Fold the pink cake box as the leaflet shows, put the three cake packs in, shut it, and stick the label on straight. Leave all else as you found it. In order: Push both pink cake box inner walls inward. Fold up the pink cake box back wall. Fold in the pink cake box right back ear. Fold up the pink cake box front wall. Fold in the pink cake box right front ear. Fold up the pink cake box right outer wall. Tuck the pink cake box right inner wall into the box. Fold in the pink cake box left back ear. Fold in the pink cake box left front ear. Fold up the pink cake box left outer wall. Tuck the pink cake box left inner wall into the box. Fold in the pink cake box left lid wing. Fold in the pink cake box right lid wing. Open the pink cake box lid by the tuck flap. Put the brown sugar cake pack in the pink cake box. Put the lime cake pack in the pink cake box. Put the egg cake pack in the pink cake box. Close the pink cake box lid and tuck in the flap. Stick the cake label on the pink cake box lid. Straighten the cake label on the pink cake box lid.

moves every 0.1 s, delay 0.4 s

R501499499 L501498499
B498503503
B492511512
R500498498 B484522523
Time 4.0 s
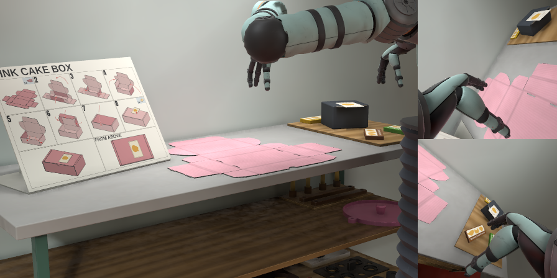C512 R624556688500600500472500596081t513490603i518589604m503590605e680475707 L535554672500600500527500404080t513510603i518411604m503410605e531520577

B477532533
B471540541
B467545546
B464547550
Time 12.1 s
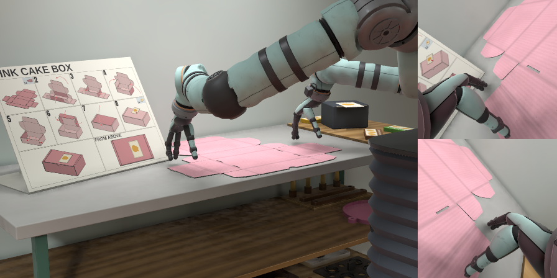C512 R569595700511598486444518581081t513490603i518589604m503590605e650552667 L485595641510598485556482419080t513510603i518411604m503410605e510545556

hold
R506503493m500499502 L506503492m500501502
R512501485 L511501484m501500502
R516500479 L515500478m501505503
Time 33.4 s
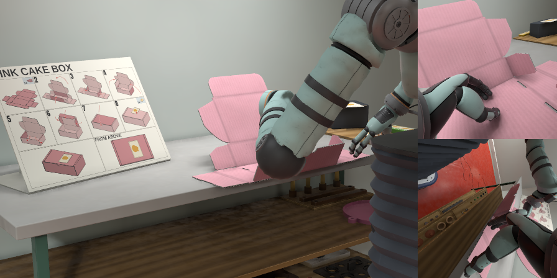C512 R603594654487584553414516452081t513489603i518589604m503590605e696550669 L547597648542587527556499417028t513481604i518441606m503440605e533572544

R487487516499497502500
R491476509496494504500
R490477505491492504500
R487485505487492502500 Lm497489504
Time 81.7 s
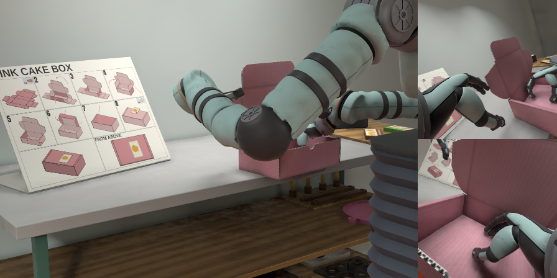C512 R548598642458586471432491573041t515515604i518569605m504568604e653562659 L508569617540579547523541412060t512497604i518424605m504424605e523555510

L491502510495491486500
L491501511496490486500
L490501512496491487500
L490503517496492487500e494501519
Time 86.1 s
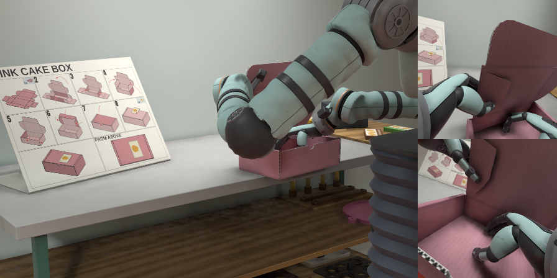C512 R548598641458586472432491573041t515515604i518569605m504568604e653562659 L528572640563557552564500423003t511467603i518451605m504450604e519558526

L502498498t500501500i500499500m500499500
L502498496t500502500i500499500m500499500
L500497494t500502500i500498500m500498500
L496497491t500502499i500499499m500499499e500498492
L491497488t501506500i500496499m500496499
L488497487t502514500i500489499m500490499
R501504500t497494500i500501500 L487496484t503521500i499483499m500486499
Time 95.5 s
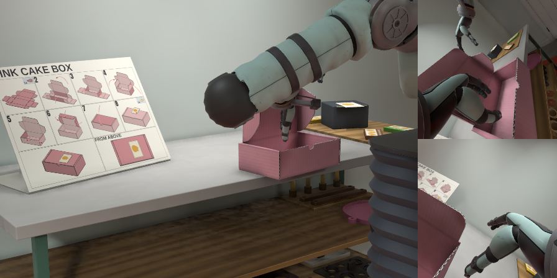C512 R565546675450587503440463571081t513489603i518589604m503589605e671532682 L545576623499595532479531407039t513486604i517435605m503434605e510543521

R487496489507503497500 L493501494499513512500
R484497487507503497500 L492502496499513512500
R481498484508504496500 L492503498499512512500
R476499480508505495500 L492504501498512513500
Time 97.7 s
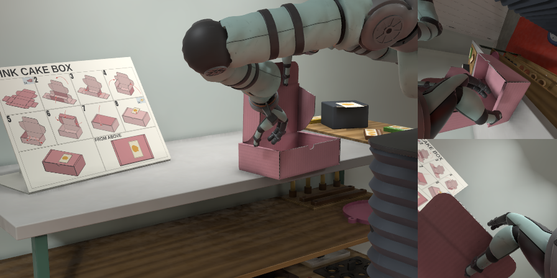C512 R541544658468587538443451566081t513489603i518589604m503589605e629532668 L533581620468587538424500435040t513487604i517434605m503434605e502521525

R501501500 L497509505501501500500t500495500i500505500m500505500
R501504501500501501500
R501505501 L501498499t500496500i500504500m500505500
R500505501 Lt500497500i500504500m500505500
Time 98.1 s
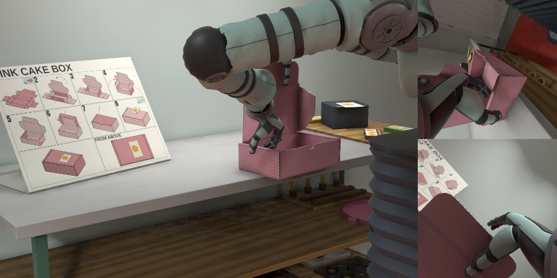C512 R541544658468587538443451566081t513489603i518589604m503589605e629532668 L531587622468587538424500435040t513487604i517434605m503434605e502524527

R500505501 Lt500497500i500504500m500505500
R500505501 Lt500497500i500504500m500505500
R500505501 Lt500497500i500504500m500505500
R500505501 Lt500497500i500504500m500505500
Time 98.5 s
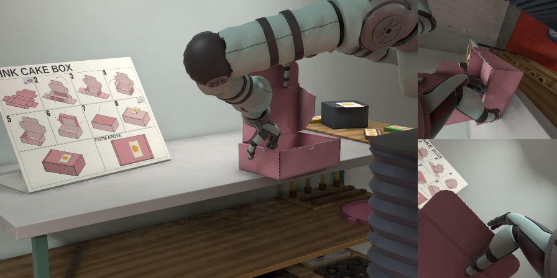C512 R541546659468587538444450566081t513489603i518589604m503589605e629533668 L530590624468587539423501436031t513483604i517439605m503439605e502526528

R500505501 Lt500497500i500504500m500505500
R501505500501500501500 Lt500496500i500504500m500505500
R504504497504500503500 Li500504500m500505500
R507503493507501506500e502505500 Lt500496500i500504500m500505500
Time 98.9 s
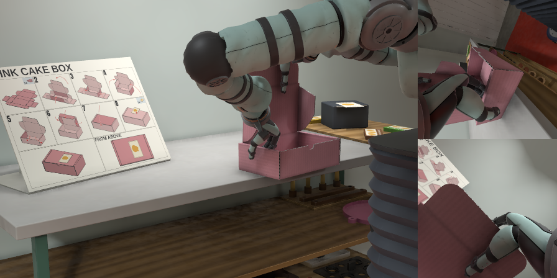C512 R540549659468587538444450566081t513489603i518589604m503589605e630534668 L529590623468587539423501436022t513479604i517444605m503445605e502526528

R509504490510501509500 Lt499496500i500504500m500506500
R510504489512500510500 Lt499496500i500504500m500501499
R510508490513500511500 Lt500498500i501505500m500500499
R507513494513500511500 Lt500501500i500505500
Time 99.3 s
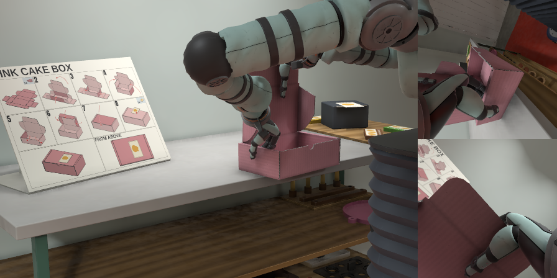C512 R540552659466585541445447565081t513489603i518589604m503589605e630535668 L529590623468587539423501436013t513476604i517448605m503451606e502526528

R504517497513500511500 Lt500498500i500501500m500502500
R500524501513500511500e500509494 Lt501490498i499505498m500504499
R496525506514500511500e497507493 Lt502482494i499509495m500506497
R496520506513500510500e497507492 Lt502478491i499512494m501507496
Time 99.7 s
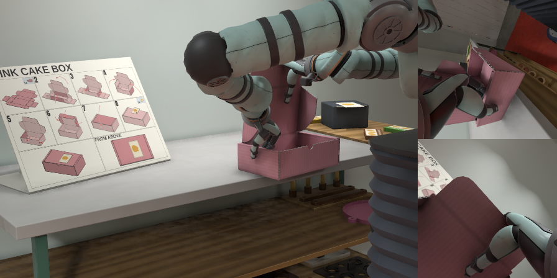C512 R543553656456573552454432556081t513489603i518589604m503589605e632540666 L530589623468586539423500436008t513473605i517452605m503453606e502526528

R499511503508500506500i500499500 Lt502480492
R501502500502499502500 Li500514494m501508496
R503496498495499496500i501498501
R503492497489499491500
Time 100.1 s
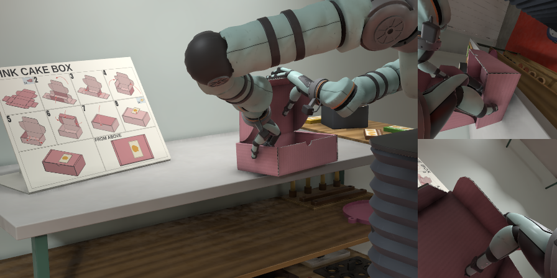C512 R544560655445550566468413539081t513489603i518590604m503589605e632544664 L530589623468587539423500436005t513472605i517454605m503454605e502526528

R503490496486499490500
R504489495486498490500e502493507
R506488495486498490500e502492508
R507487496486498490500e503494506
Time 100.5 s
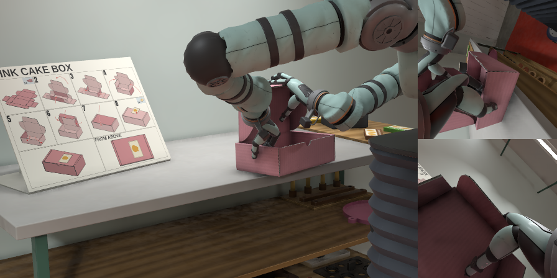C512 R543562655442546567471411536081t513489603i518589604m503589605e632545663 L529590623468586539423501436004t514470604i518454605m504454605e502526528

R507486497485498491500i499500500e504495505
R508486498485498492500e504496505
R510486499485498492500i499501500e505496506
R512486503485498492500
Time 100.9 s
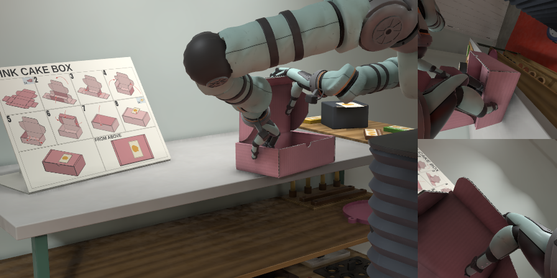C512 R545558653450568553457427553081t513489603i518588605m503589605e634542666 L529590623468587539423501436004t514471604i519454605m504454605e502526528

R519486512485498492500
R528487521486498493500
R534489529488498495500e538489522
R536492534490499496500t500503501i500497501m500497500e545487522
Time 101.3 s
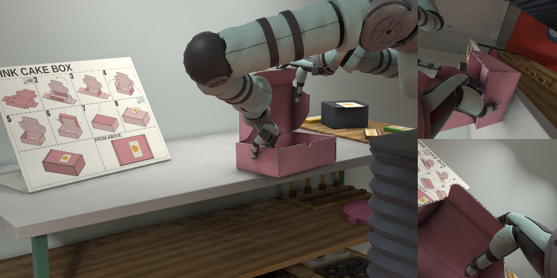C512 R548554651459585533446448566081t513489603i518588604m503589605e636541669 L529590623468586539423501436004t514471604i519454605m504454605e502526528

R536497535492500496500t500505501i500495500m500494500e546489517 L500498503
R535501533494500495500 L497498505500501500500
R532506527496500494500t500505501m500494501 L494498508500502500500
R528511520498501493500t500504500m500496500 L493499511500503500500
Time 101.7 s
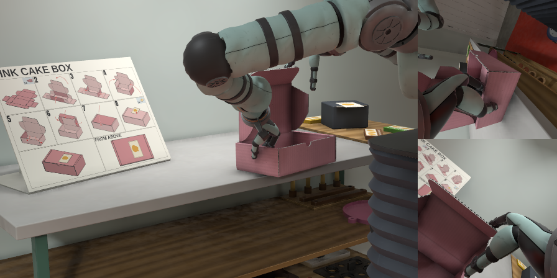C512 R560549659467594513439469573081t513489603i517588605m503589605e648538676 L529590623468586539423501436004t514471604i519454605m504454605e502526528

R525515517500501492500 L492499513500503501500
R523517515501501492500i501506499m500500499 L490498514500503501500
R524518514500501492500t500509501i500501500m500497500 L490498515500504500500
R523516513500501492500t500501500i501502498m500500501 L491498514500503500500
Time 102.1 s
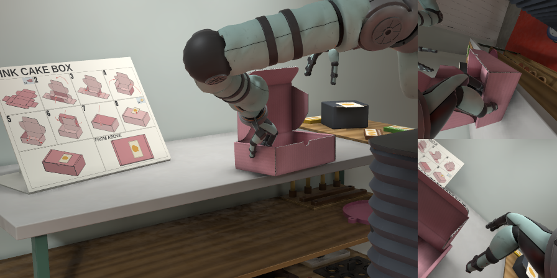C512 R575550673474596503437481575075t513494604i517580607m503584605e668534681 L528589626469587539422501437004t514471604i519454605m504454605e502525530

R514509508t500499500i500500499 L495498508500502500500e499496511
Rm500501500
L500498499
hold
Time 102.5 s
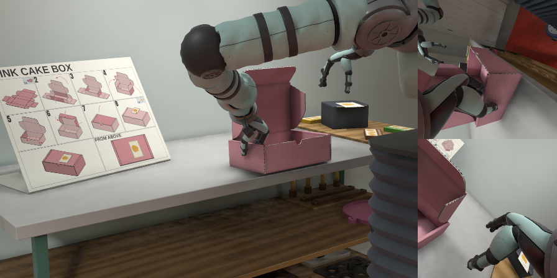C512 R585557679484599503436487576071t513498604i517582606m503581605e678533681 L524589632471586541419500441004t513471604i519455605m504454605e500523537

Ri500503498
R501499500i500503498 B502493504
Rt500503500i500506498m500499500 B505481512
Rt500511501i500501500m500496500 B509469520
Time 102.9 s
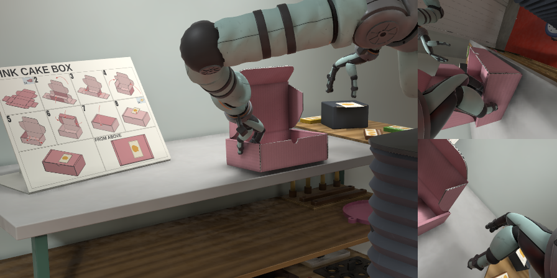C512 R590561682490599503436491576069t513498605i517580607m503581606e681533681 L522589635472587542418500443004t513471604i519455605m504454605e500522539

Rt501518501i500496501m500494500 B512459526
Rt500497500i500502499m500501500 B515450531
R502499501500500500500i501504498 L502498501 B517445535
Ri501506498 B517443537
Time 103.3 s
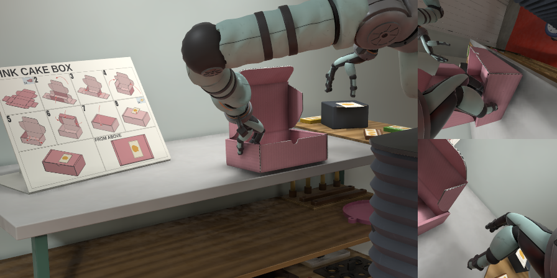C512 R589560683490599504435491575069t513498605i517579607m503581605e681533685 L522590635472586541419501442004t513471604i519455605m504454605e503522540

Lt502480492m500508497 B517444536
Ri500504498 B516448533
R500498498i500504498 B513455529
Ri500504498 B510464522
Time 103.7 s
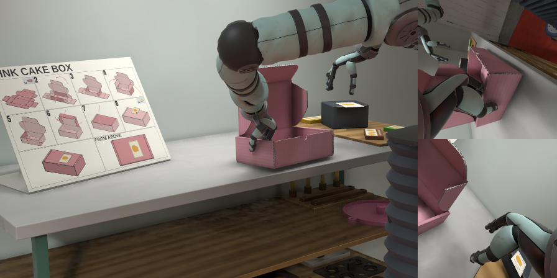C512 R593561698489599502428491569063t513504606i517579607m503579605e683533707 L531589643467587538424500435004t513471604i519455605m504454605e519522546

Ri500504498 B507476515
Ri500504498 B503489507
hold
hold
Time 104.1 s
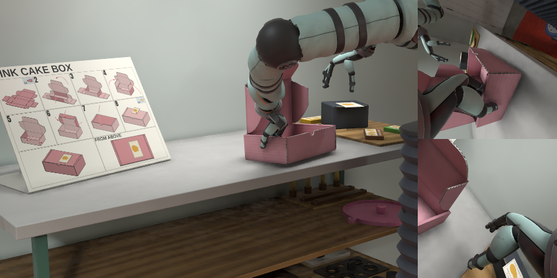C512 R594561713489599501421491561069t513498605i518580607m503580605e682533730 L537589652464587534432500427004t513471604i519455605m504454605e536522553

hold
hold
hold
hold
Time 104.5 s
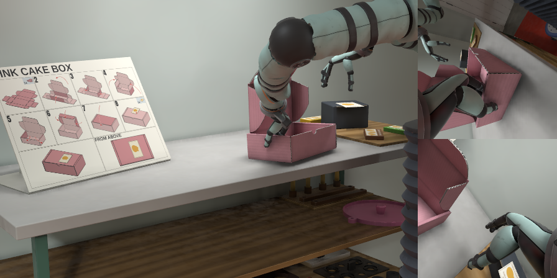C512 R594561717489599501420491559070t513498605i518580607m503580605e682533737 L539589654463587533434500425004t513471604i519455605m504454605e541522556

hold
hold
L501500499t502487496i498508497m500505498
R502499500 L503499498t500498500i500501500m500501500
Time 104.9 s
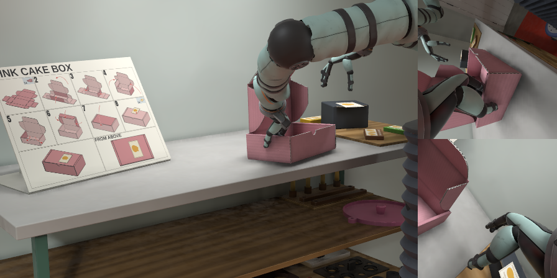C512 R593561716489599501420491559070t513498605i517580607m503580605e682533737 L539589654463587534434500425004t513471604i519455605m504454605e541522556

R508503501500497499500 L510486491t500501500i500499500m500499500
R515506501500494499500 L516472483500499500500t500501500i501499500m500498500
R520508500500492499500 L515467479501497496500t500501499i500498499m500498499
R523510500501492498500 L510470480503494492500t500502500i500498500m500497500
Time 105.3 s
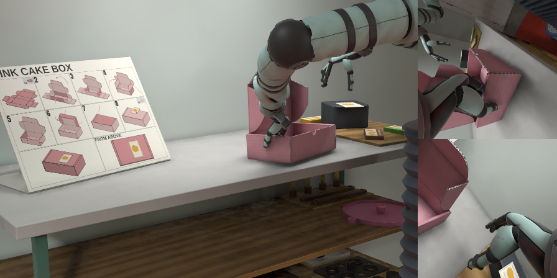C512 R593560716489599501420491559070t513498605i517580607m503580605e682533737 L539590654463586534434500425004t513471604i519455605m504454605e541522556

R522511501500492498500 L503479484504492489500t500507499i500491499m500490499
R519510502500492498500 L496486487505490487500t500512499i499486500m500485499
R517509502500493498500 L492490490506489486500t500516500i499482500m500483500
R517508501500493498500 L491493490506490486500t500517500i499481500m500484500
